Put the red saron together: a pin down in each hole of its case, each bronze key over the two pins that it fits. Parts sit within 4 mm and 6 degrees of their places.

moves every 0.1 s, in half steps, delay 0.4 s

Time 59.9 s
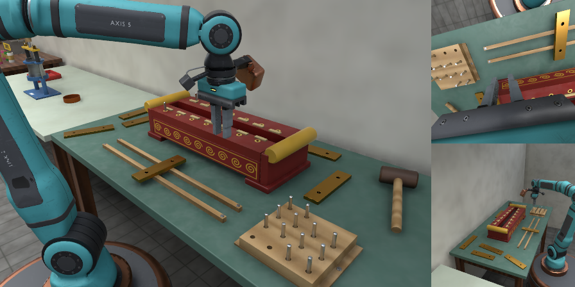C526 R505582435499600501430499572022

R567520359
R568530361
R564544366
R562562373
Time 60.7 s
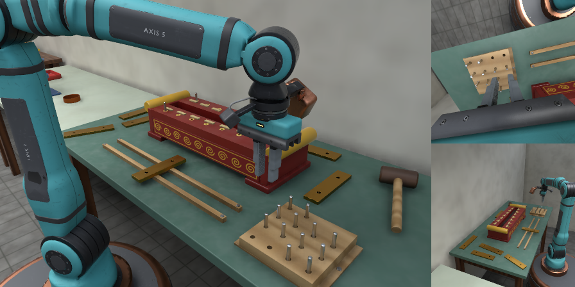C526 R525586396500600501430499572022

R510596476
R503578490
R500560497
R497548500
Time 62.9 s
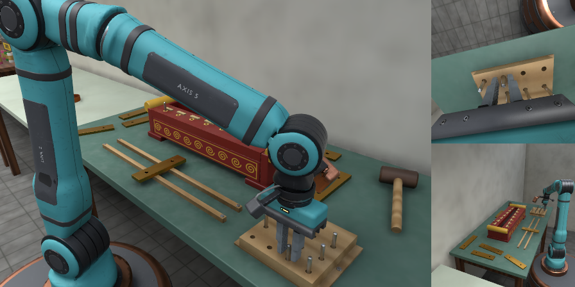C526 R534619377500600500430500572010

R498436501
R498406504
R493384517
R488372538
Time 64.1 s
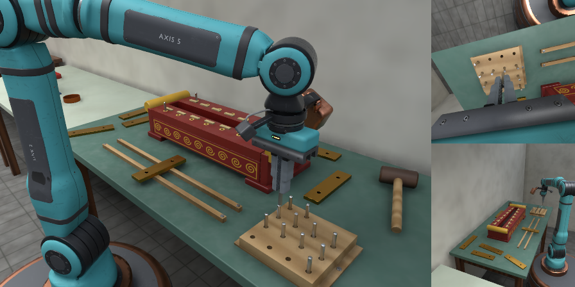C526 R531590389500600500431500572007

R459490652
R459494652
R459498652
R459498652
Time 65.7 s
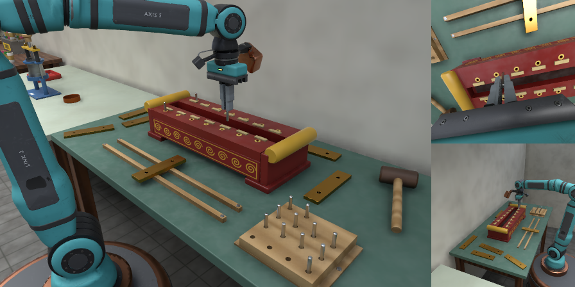C526 R508582483500600499431501572007

R460504654
R460506654
R460508651
R462510647
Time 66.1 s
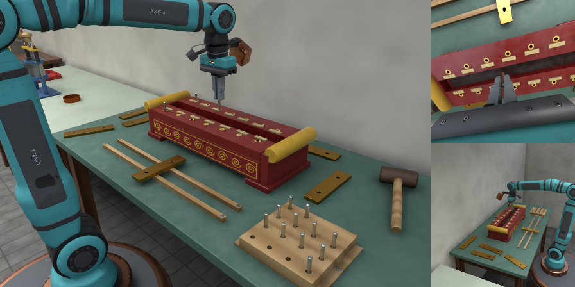C526 R502581506500600499431501572007

R467516629
R472522606
R480528576
R488530545
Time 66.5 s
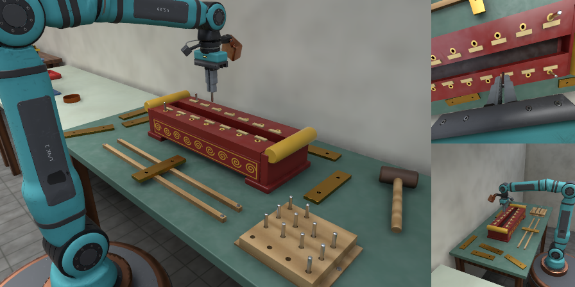C526 R496582529500600499431501572007

R495526521
hold
hold
hold
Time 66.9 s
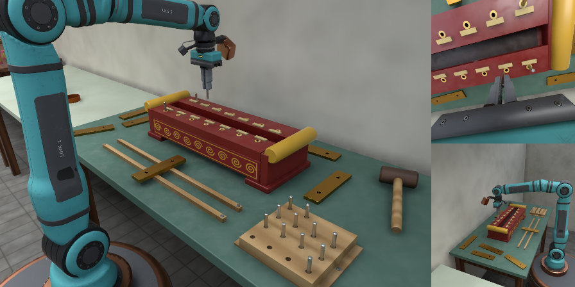C526 R492586545500600500431500572007

hold
R499498498
hold
hold
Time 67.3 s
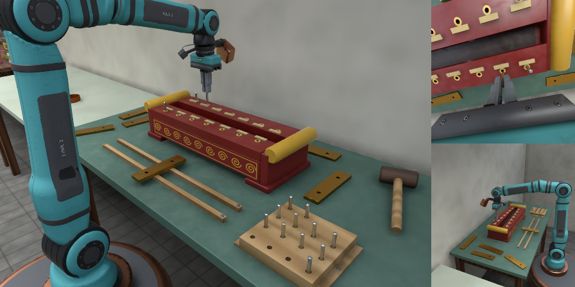C526 R492589547500600500431500572007

hold
R499498496
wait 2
R499506496
R499514496
R499524496
R499528498
R499528498
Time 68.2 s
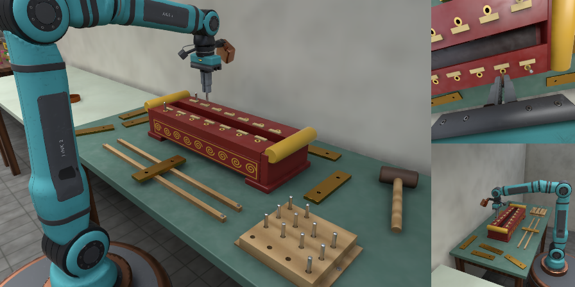C526 R492589547500600500431500572007

R499528498
R499530498
R499538498
R499542498
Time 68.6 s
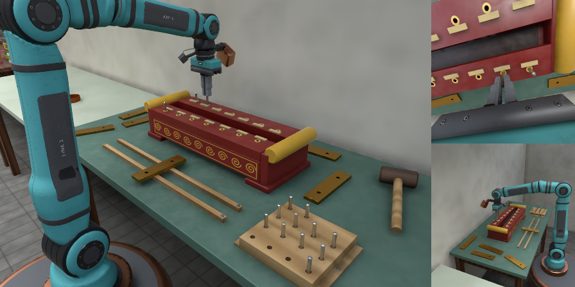C526 R492592546500600500431500572007

R499546498
R499546498
R499544498
R499536498
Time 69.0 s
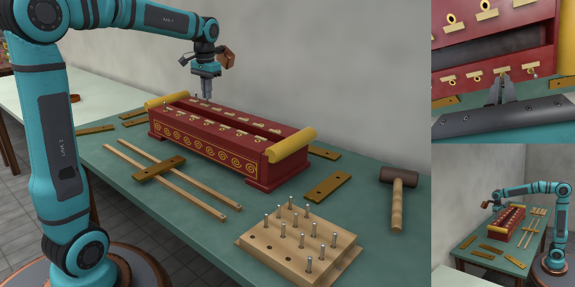C526 R492595546500600501431500572007

hold
R499514498
R499508498
R499500498
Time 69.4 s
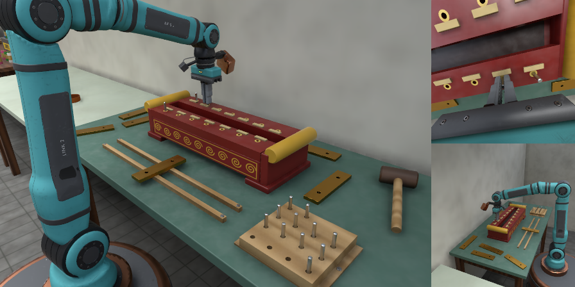C526 R492599546500600500431500572007

R499496498
hold
R499494498
hold
hold
R499494498500500500515
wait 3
R499494498
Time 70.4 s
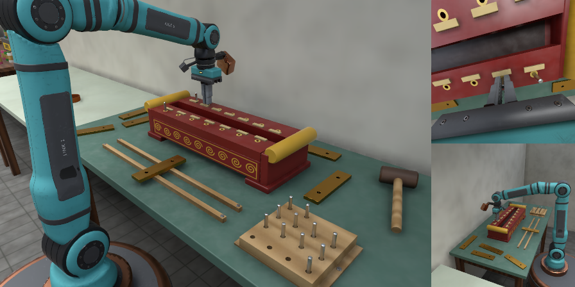C526 R492599547500600500431500572007

R499474498
R499448496
R502422489
R505410477
R513422449
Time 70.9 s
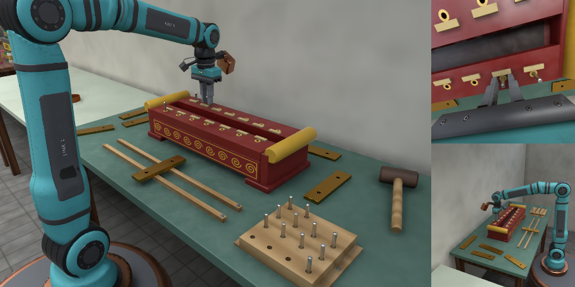C526 R492599547500600500431500572022

R521440419
R530464388
R537480366
R540492353
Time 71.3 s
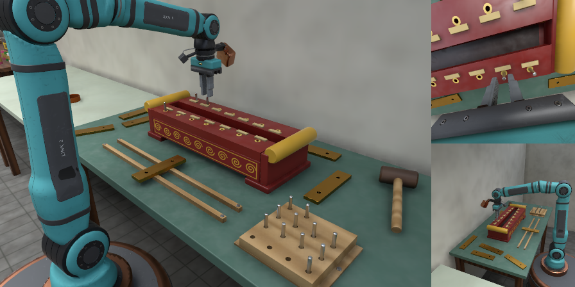C526 R492590545500600500431500572022

R541498348
R542498345
R542500345
R542498345
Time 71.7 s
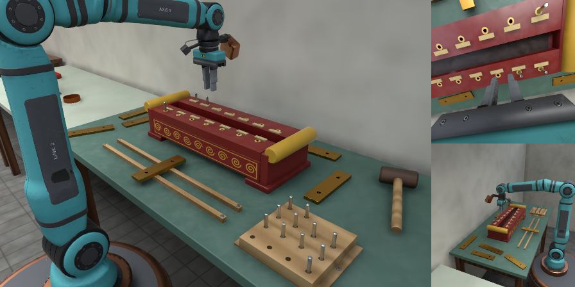C526 R496582532500600500431500572022

R542498345
R542498345
R542500345
R542500345
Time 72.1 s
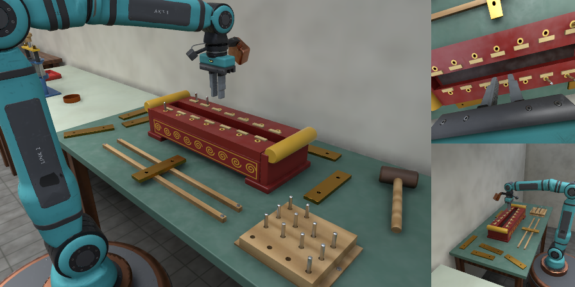C526 R503582509500600501431499572022

R543498344
R543498344
R543498344
R542500345
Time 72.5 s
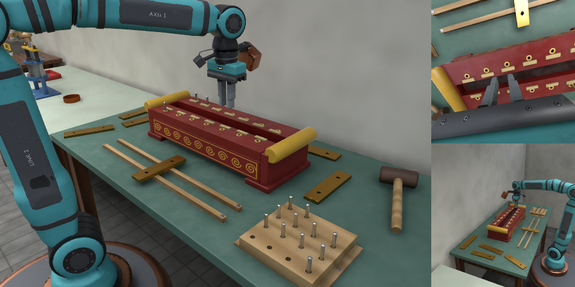C526 R509582486500600501431499572022

R542500345
R542500345
R543500344
R543498344
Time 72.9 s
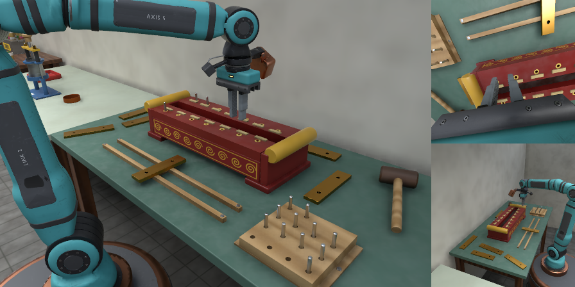C526 R516582462500600501431499572022

R543498344
R542500345
R542502345
R542506345
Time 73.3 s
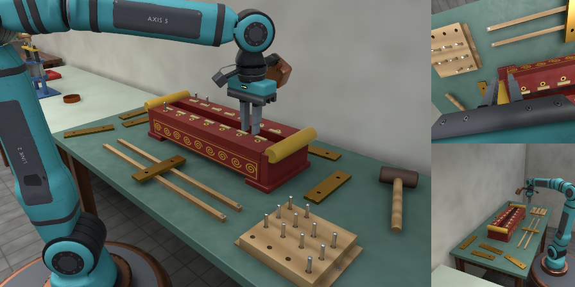C526 R522582439500600501431499572022

R542512345
R543522347
R541534351
R539550354
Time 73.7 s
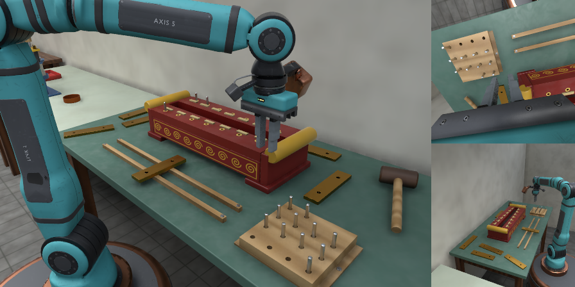C526 R529582416500600501431499572022

R536566364
R531590382
R526608403
R517614431
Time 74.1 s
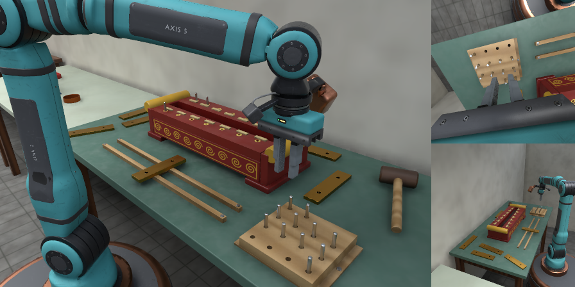C526 R535585393500600501431499572022

R510610459
R503592480
R500572493
R499554498
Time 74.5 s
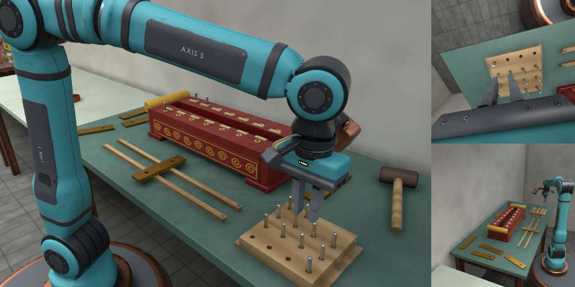C526 R540597374500600501431499572022

R499542498
R497528500
hold
R498504501
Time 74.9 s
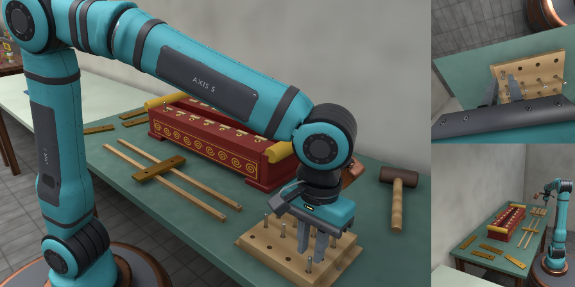C526 R542613369500600500431500572022

hold
hold
hold
hold
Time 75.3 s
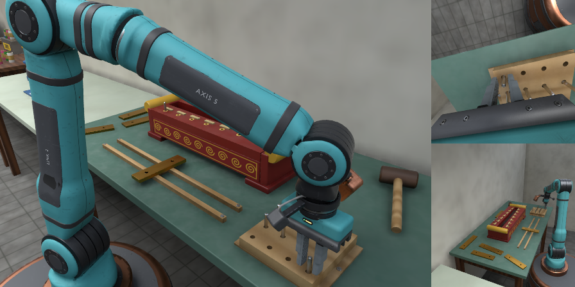C526 R542618369500600500431500572022

hold
hold
R497496502500500500478
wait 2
R497498500
R497486500
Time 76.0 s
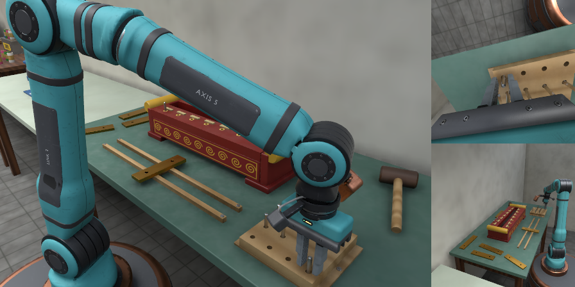C526 R542619369500600500431500572022

R497466500
R498436501
R497408502
R490388514
R482376533
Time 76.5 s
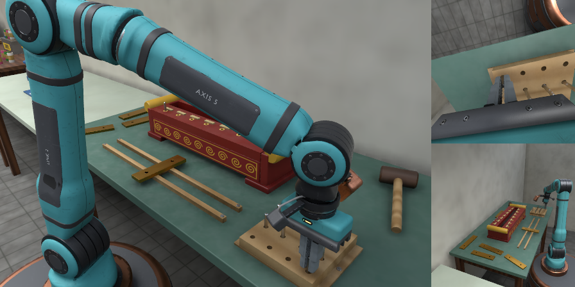C526 R542618369500600500431500572007

R469376559
R456386583
R445406603
R440426619
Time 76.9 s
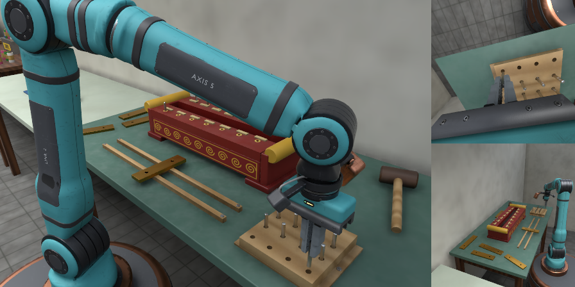C526 R542608369500600500431500572007

R436446627
R433460634
R432472635
R429482639
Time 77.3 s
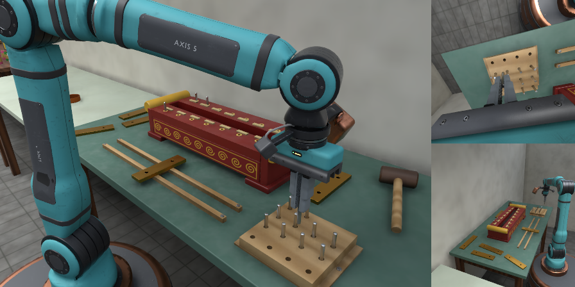C526 R537590380500600500431500572007

R429488639
R429494639
R429496639
R429498639
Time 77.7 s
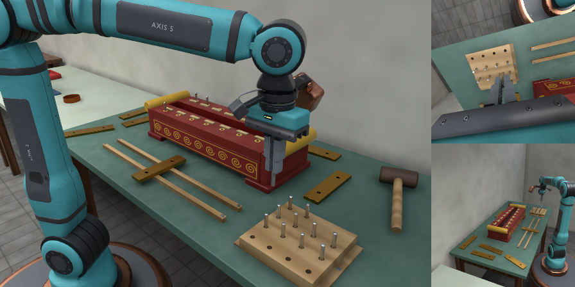C526 R527583400500600499431500572007

R429500639
R429498639
R429500639
R431498640
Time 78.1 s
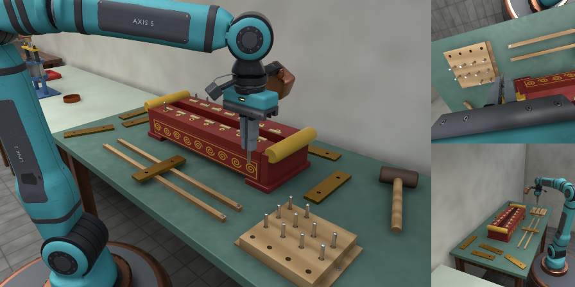C526 R517582421500600499431501572007

R431500640
R431498640
R431498640
R429498639
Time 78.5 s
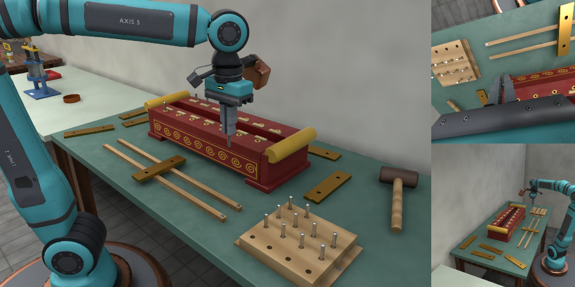C526 R507582442500600499431501572007

R431500640
R429500639
R431500640
R431502640
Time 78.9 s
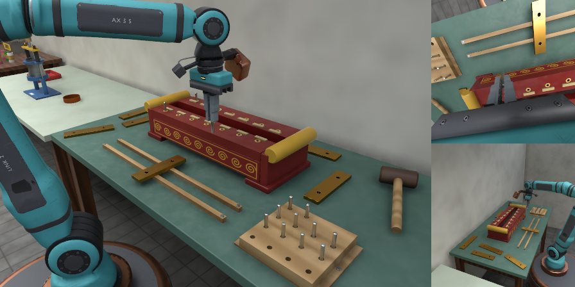C526 R497582463500600499431501572007

R431504640
R431506640
R433508636
R435510632
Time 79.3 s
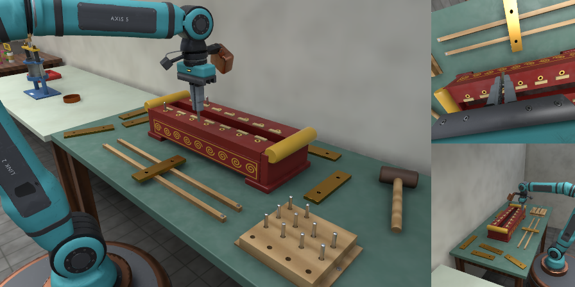C526 R486582484500600499431501572007

R443514617
R452520595
R466526566
R479530540
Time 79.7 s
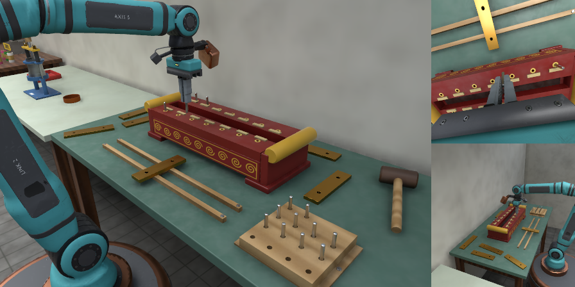C526 R476583505500600499431501572007

R490526520
hold
R498506501
hold
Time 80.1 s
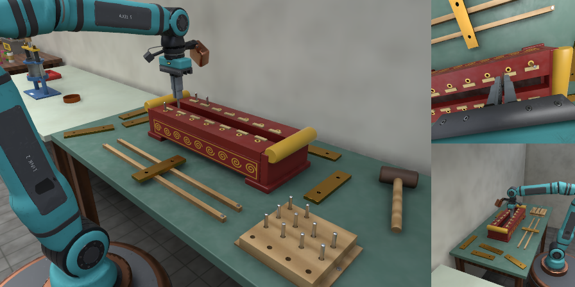C526 R469585521500600500431500572007

hold
hold
hold
R500498497
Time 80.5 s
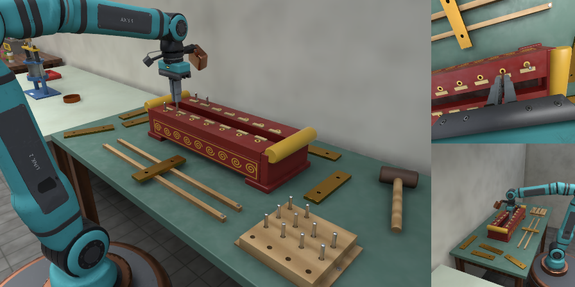C526 R467589523500600500431500572007

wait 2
R499508496
R499516496
R498524497
R499526498
R499528498
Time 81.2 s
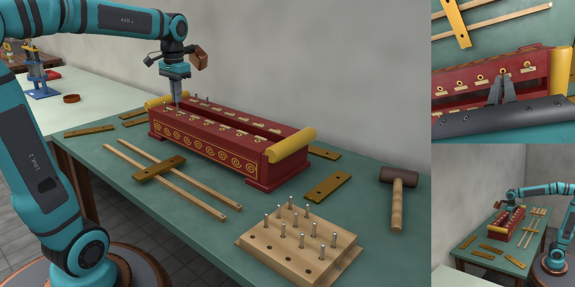C526 R468589523500600500431500572007

R499528498
R499530498
R499536498
R499542498
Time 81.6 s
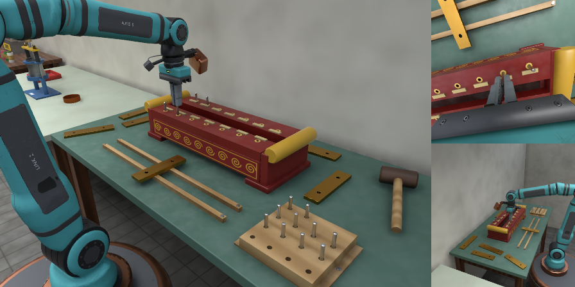C526 R468592523500600500431500572007

R499544498
R499544498
R499542498
R499534498
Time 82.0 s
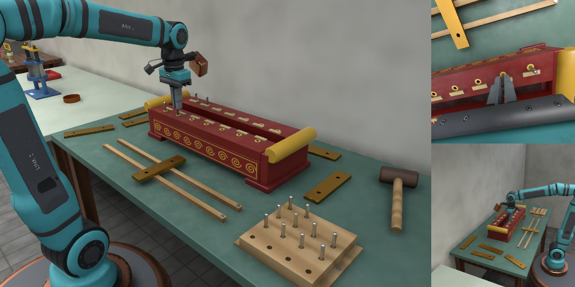C526 R468595523500600501431500572007

R499524498
R499516498
R499508498
R499502498
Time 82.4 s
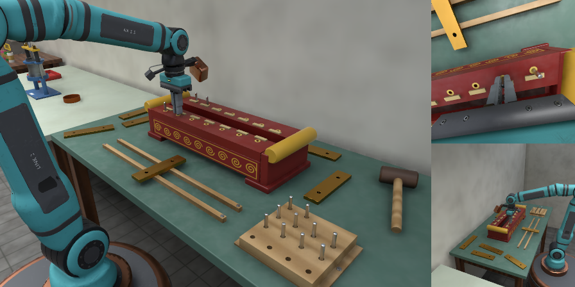C526 R468599523500600500431500572007

R499496498
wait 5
R499496498500500500515
hold
hold
hold
R499484498
R499460498
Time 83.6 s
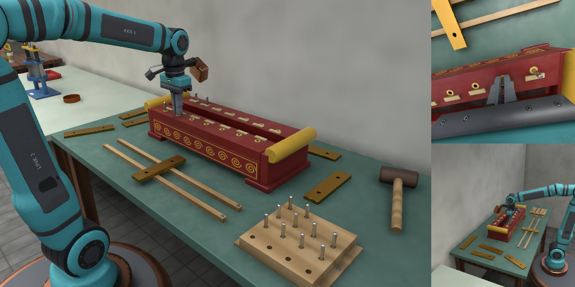C526 R468599523500600500431500572012

R501434494
R504414488
R514414468
R527430439
R543452408
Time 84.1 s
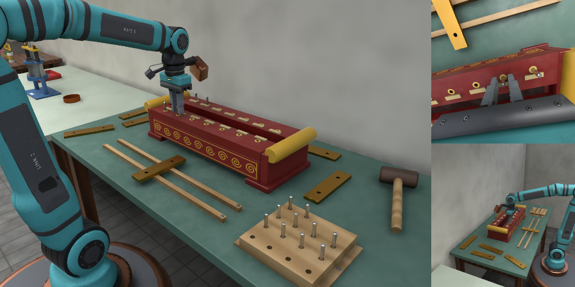C526 R468597523500600500431500572022

R554474383
R561488368
R565496360
R567498356
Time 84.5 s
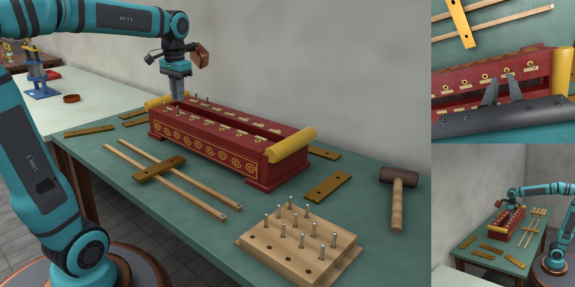C526 R469585520500600500431500572022

R569498355
R569498355
R569500355
R569500355
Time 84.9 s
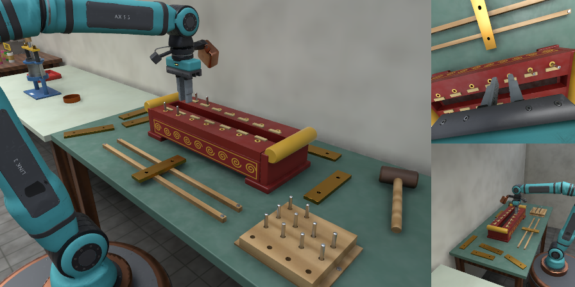C526 R478582501499600501431499572022

R568500354
R568500354
R568500354
R568500354
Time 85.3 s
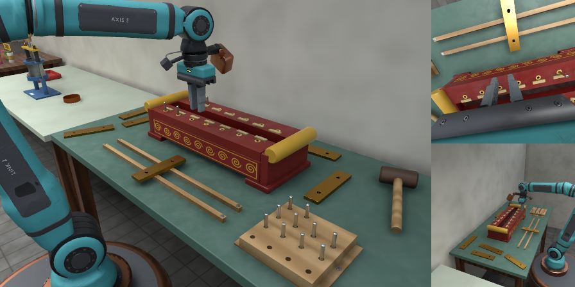C526 R489582480499600501431499572022

R569502355
R569504355
R569510355
R569518355
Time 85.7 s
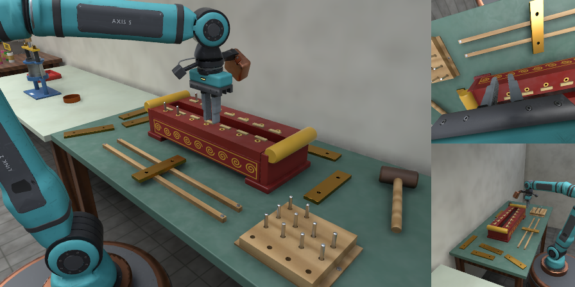C526 R499582458499600501431499572022

R567528356
R565542360
R561560365
R555580380
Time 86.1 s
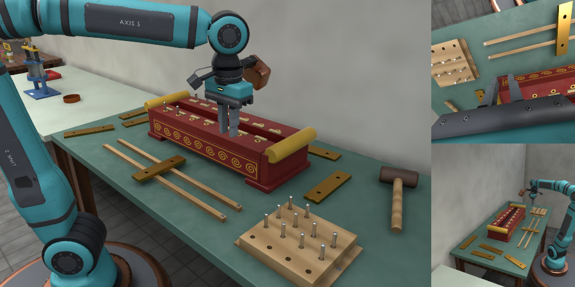C526 R509583437500600501431499572022

R547602398
R536614423
R523614449
R512602472
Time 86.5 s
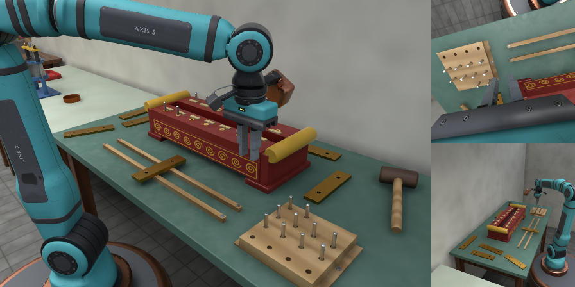C526 R519588416500600501431499572022

R502582489
R499562496
R497548500
R497536500
